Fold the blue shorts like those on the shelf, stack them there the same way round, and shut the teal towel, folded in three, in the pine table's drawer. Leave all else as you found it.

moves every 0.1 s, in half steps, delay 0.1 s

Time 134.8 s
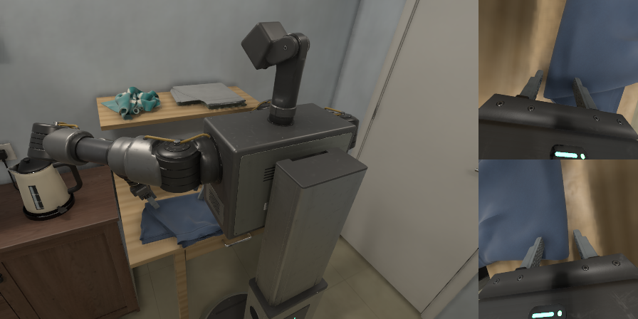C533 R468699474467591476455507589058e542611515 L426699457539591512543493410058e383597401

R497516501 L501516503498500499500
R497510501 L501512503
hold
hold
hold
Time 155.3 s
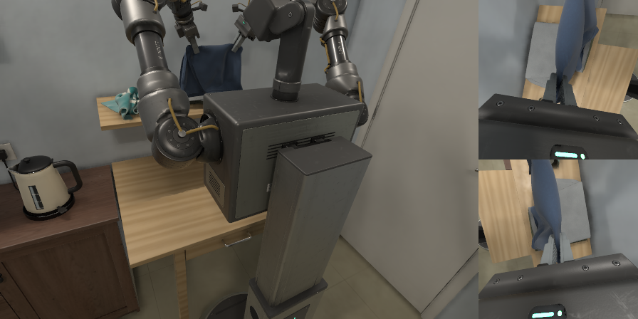C533 R497558553450586507455467583008e580513507 L460558533521586546545533417009e440512437

R486534533506500502500 L484534533
R482536532508500502500 L482534532506500502500
R482536532507500504500 L482536532506500502500
R484536533505500504500 L481536534508498502500
R486532531505500504500 L484536533505500504500
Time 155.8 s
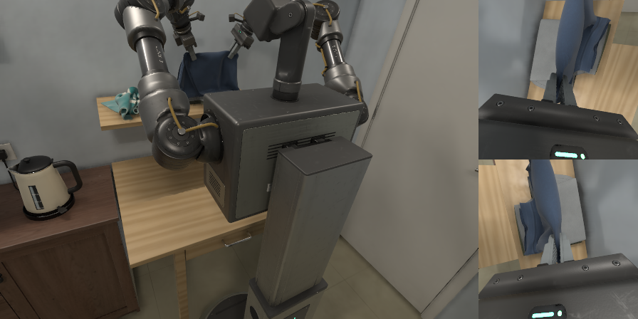C533 R492566561448585511455462581008e577519511 L456566541519584550544538419009e439518442

R487532529 L487532527505500504500
R488526524505500504500 L489524522
R491520516 L491518516
R496508507 L495510509502500501500
L499502502
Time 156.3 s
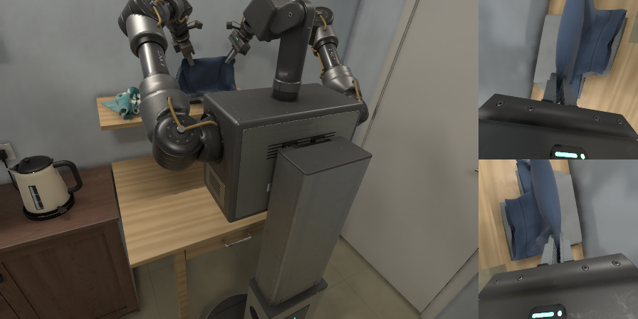C533 R490572566447584513456460580008e574523513 L453572546518584552544540420009e439523445

hold
hold
hold
hold
R498504506 L496504505
R495510511 L495510509
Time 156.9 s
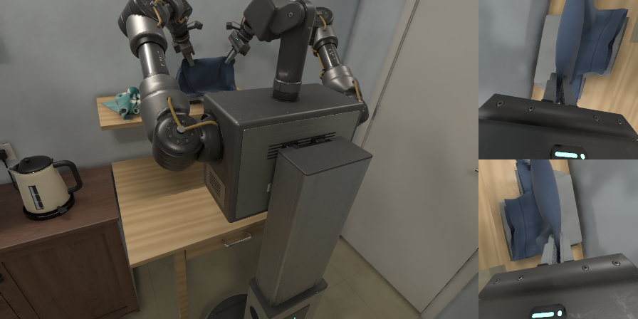C533 R490572566447584513456460580008e574524513 L453572546518584552544541420009e438523445

R491516516502500501500 L491516516502500501500
R489522522504502501500 L489522522504500501500
R485526527 L485528527504498501500
R485530529504500501500 L485530529504498501500
R485532529506500502500 L485532529503500503500
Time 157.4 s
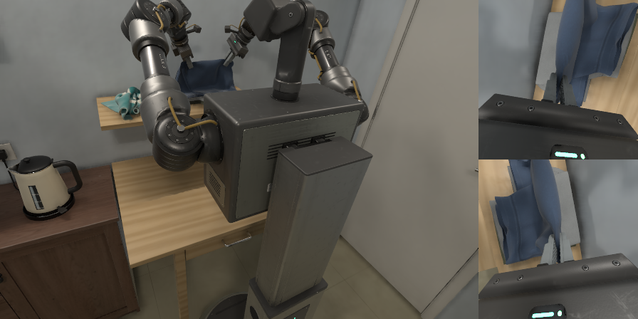C533 R487577571446583514457458580008e569528515 L451577551517583553544542421009e439528449

R487534529 L485532529505500504500
R487534529505500504500 L487532529
R485534527 L485534527504498501500
R485534527503500503500 L486536525504500501500
R486536525504500501500 L488534526506500502500
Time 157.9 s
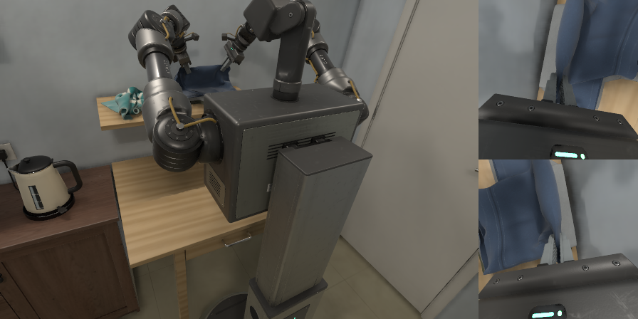C533 R483585578445582516457455578008e565535517 L447585558516582556543545422009e441535454

R488536526506502502500 L486536525
R488536524 L486536525504500501500
R488536524503500503500 L488538524503500503500
R488538524503500503500 L488536524505500504500
R489536522 L490536520
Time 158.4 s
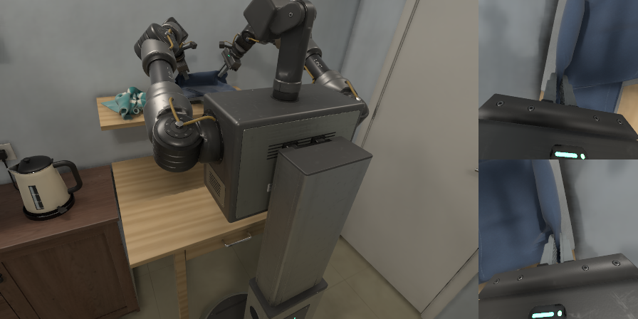C533 R480594584444580519458452577008e560542519 L443594564515580558542548423009e443544458

R490532518504500501500 L490532518504500501500
R492526512504500501500 L494526513
R495518509 L495520509
R498510506 L498510506
hold
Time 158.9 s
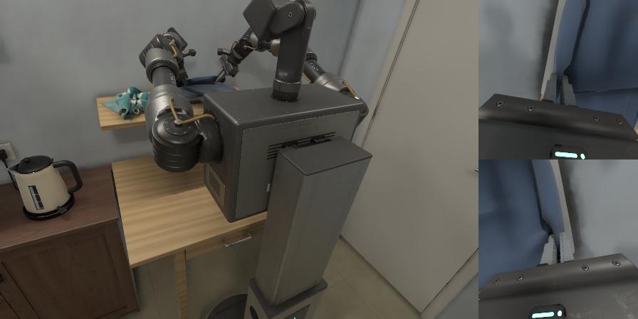C533 R478600587443579521459450576008e557547520 L441600567514579560542550424009e445549461

hold
hold
R499500502500500500515 L500502500500500500515
L499500502500500500514
R499498504 L499498504
R498496506500500500534 L498496506500500500528
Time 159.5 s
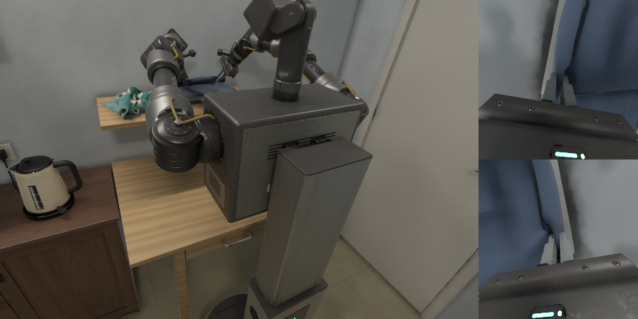C533 R478601588443579521459450576018e557547520 L441601568514579560542550424022e445550461

R496492507 L496496507
R496492507 L495494509
R495494509 L495494511500498500500
R494492513 L495492511
R495490511502500501500 L497490510500500500500
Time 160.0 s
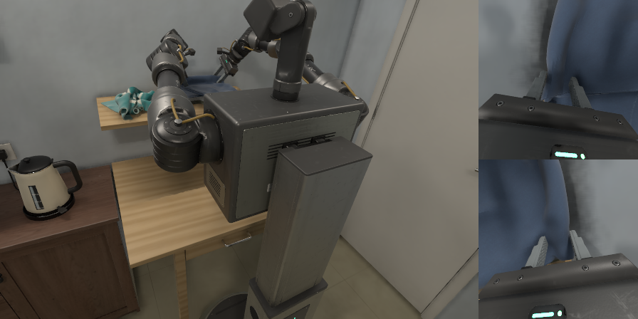C533 R477599590443579520459450576045e552549518 L440599569513579560542550424045e450555464

R496488507 L498486506
R497484501 L499482502502500501500
R499478497502500501500 L500478500504500501500
R501472498504500501500 L499472497
R501468498 L499468497503500503500
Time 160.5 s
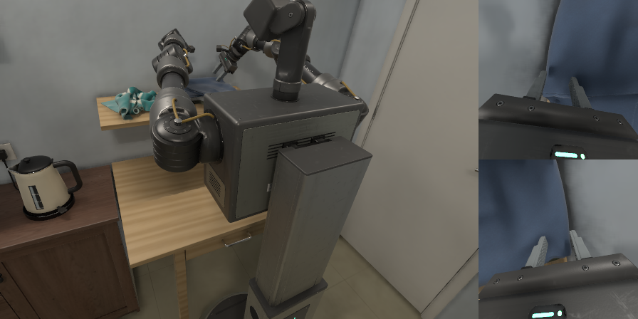C533 R476596591442579521459449576045e551547517 L440596571513578561542551425045e451554464

R501466498 L500466500
R500468500502500501500 L502470501
R500474500 L500474500502500501500
R500480500 L500478500e494482494
R500488500
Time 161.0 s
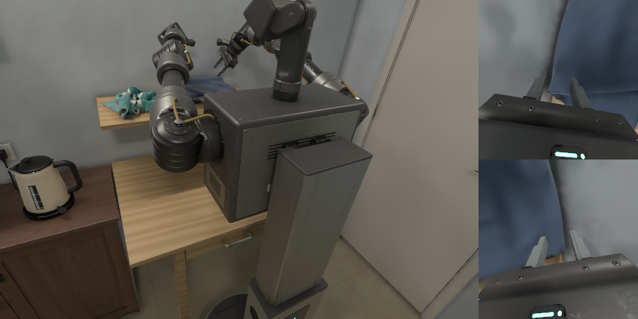C533 R476589591442578523459448575045e550544516 L440589571512578562541553426045e452551463

R500494500
hold
hold
hold
hold
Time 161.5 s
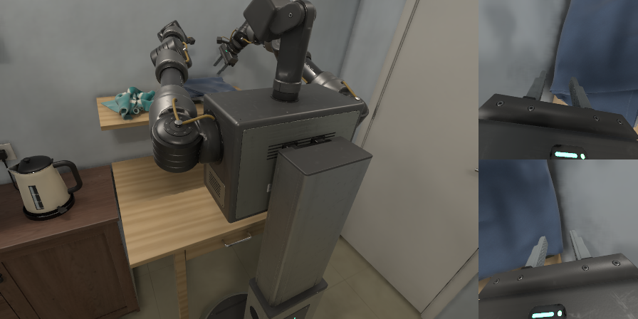C533 R476588591442578523459448575045e550544516 L440588571512578562541553426045e452550463

hold
R501498498
hold
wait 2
R504496495497504501506 L500494494499496497506
R505490489493508502500 L497488489496492492500
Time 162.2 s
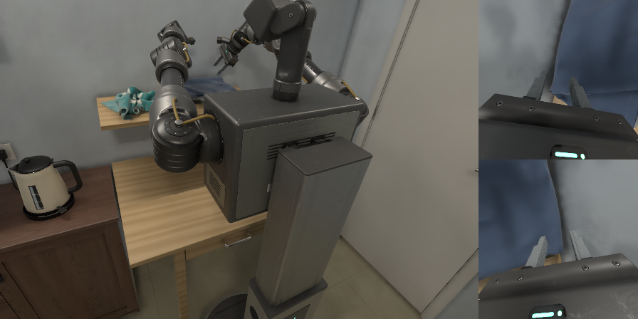C533 R477587591442578523459448575045e550544516 L440588571512578562541553426045e452550463

R508482481487514502500 L496478480491488487500
R508478475480518502500 L498474474488484484500
R507474471476522503500 L495470469487482481500
R508472469474524504500 L494468467486480479500
R506472466474526504500 L490468464486478477500
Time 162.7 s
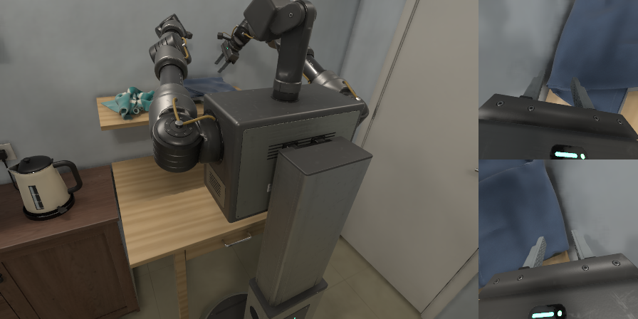C533 R478583586443580520471458586051e552539515 L439582565515580558556542428051e451545461

R508472467472526502500 L490470464484476478500
R507474464472526502500 L488472463484478478500
R507476464472526502500 L490474464484478478500
R506478466474526504500e495486490 L487478462486478477500
R506480466472526504500e490488491 L488480463486478477500
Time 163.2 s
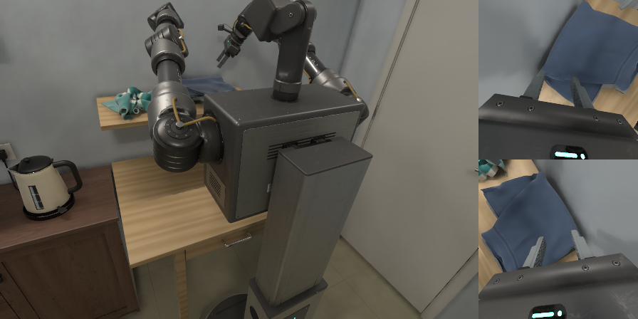C533 R480577578445582514492478597051e551534512 L437576557520584551575521437051e449540458

R504482466472526504500 L485484462484478478500
R504484466474524502539 L484490464484478478539e488490492
R504488466480522502500e525484501 L482494465488476484500e486486490
R505488464487520500500e548480508 L483498466493476489500e482480484
R503488463494518500500e561482513 L484498464495476496500
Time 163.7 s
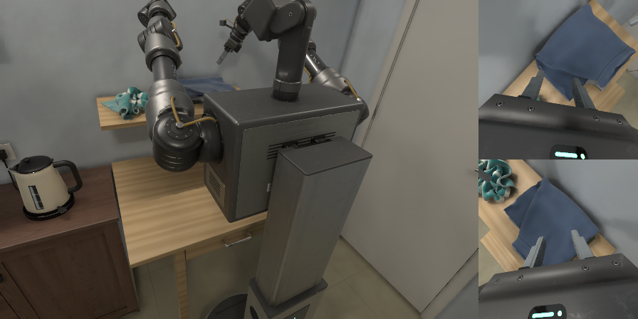C533 R481573570446583508513498599064e555531512 L433573549525585547587501451069e445535455

R504488461498516499500 L485502460496476499500e460474473
R501488463500516500500 L481502459496476501500e435476461
R497488461500516500500 L478500457497478501500e415480451
R493488460500516500500 L475498459497478501500e416484447
R493490460500514500500 L474496461498476499500e427486450
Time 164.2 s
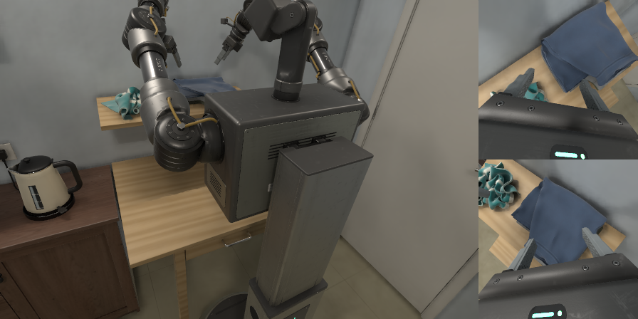C533 R482570562447584515527500596090e567529515 L429573540516586549595500469090e430531445

R495490461500514500500e520482496 L476498461498476499500e441486454
R495492461498516499500e513480491 L478498462498476499500e449486455
R493492460498516499500 L478500462497476501500e461484458
R490492459498516499500 L472498462498476499500e464486462
R488492459500514500500 L470502461498476499500e469486463
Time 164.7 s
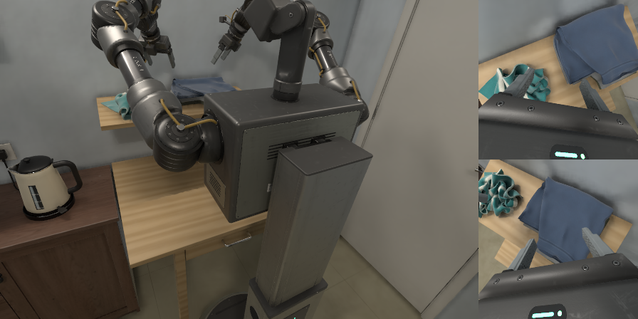C533 R481568552450584521539500592090e570525514 L424572530506586550599500489090e418527435

R487494460500514500500e498478485 L468502461498476499500e474484463
R486494458500514500500e493476481 L470500461497476501500e477484466
R488494459500516500500e489476482 L471498459497476501500e479484466
R486494456500516500500e485478481 L471498459498476499500e481482467
R485496455498516499500e482472476 L466500460498476499500e483484466
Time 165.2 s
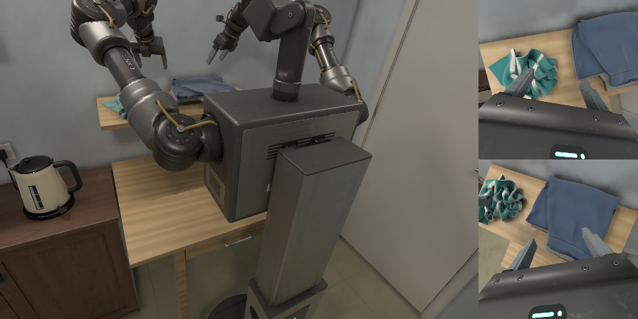C533 R478567542453584527550500586090e569520510 L416573521496587549600500509090e412523426

R482496457499516497500e479472475 L466500460498476499500e487482467
R480496456500516500500e477472472 L464500460497476501500e489480467
R480496456500516500500e476472470 L464500460497476501500e491482470
R483496455500514500500e473476471 L464500460497476501500e492484470
R482498457498514499500e471480472 L466498462498478499500e494482471
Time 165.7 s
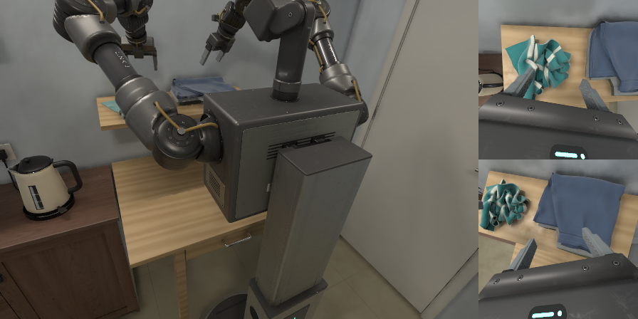C533 R473566532457584533561500579090e563514503 L408573511486588546596500529090e410519418

R483498461500512500500e473480473 L469500465498480499500e495484475
R486500471500510500500e477480474 L473500473498484499500
R488500477501508498500e482482476 L481500481498488499500
L490500491
hold
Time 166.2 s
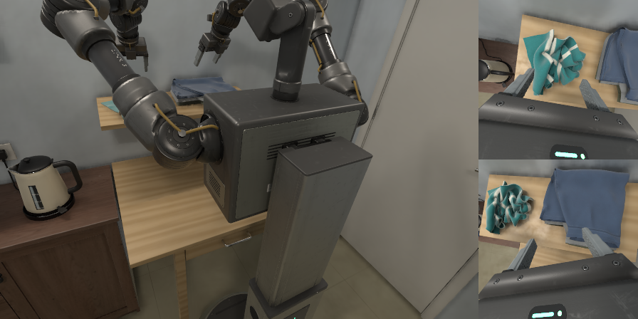C533 R470566524461584537568500573090e558510497 L402573504481588543591500542090e409517414

L500500500
hold
hold
B500500505
B500500519
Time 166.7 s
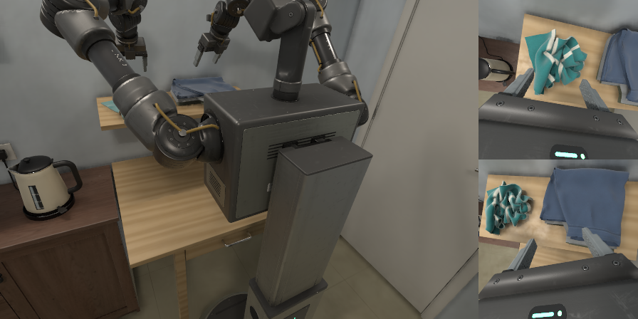C533 R470566524461585537568500573090e558510497 L402573504481588543591500542090e409517413

R499500497 B500500537
R495500496 L495500494 B500500547
R492498493 B500500544
B500500530
L504498501
